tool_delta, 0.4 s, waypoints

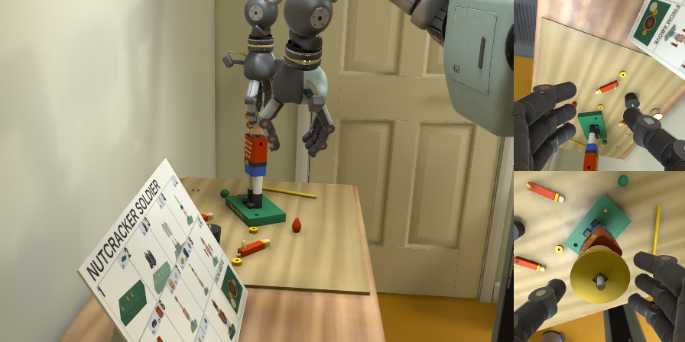R 12 326 1380, 0 100 3, 36 -3 93, 67, tips 0 -42 145, 23 41 147, 0 43 147, -23 36 146. L 68 288 1009, -5 97 24, -99 -1 -17, 45, tips 0 33 145, 23 -30 146, 0 -30 146, -23 -30 146. Base. Camera 590, 1 32 95, 100 -2 0

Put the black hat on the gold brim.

R500500498500500500498t500500500i500499500m500499500r500504500 L500500500500500500499t500499500i500500500m500500500r500500500 B500500500
